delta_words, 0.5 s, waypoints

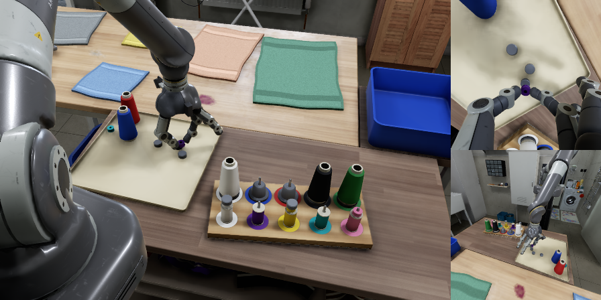R -121 733 834, 0 100 0, 82 0 57, 16, tips 0 -21 176, 30 104 172, 0 18 178, -30 105 171. Base. Camera 1620, 0 68 73, 100 0 0

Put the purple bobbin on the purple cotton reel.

R right 46 up 85 near 57 ccw 3 close 15t500504499i500499501m500494498r500498501 B500500500
